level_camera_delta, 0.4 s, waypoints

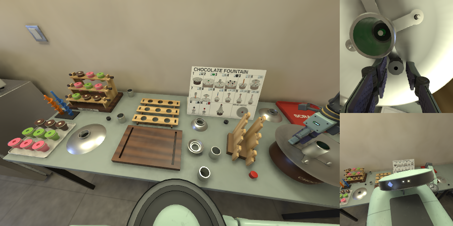R 547 424 262, 0 100 0, -96 0 -29, 31. Base. Camera 550, 0 71 70, 100 0 0

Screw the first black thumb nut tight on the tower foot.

R500497500500411500499 B500500500
